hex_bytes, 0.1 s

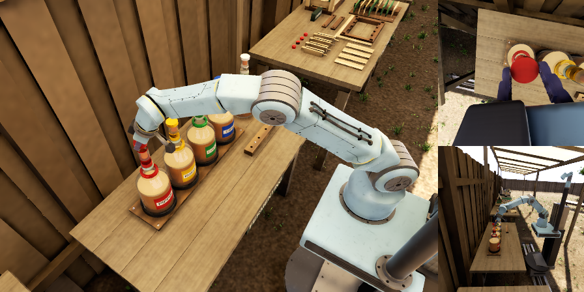R -271 677 627, -46 88 9, 20 0 98, 42. Base. Camera 1050, -2 74 67, 100 3 0

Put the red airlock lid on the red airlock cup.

7D97FC8258008008009D1800800800
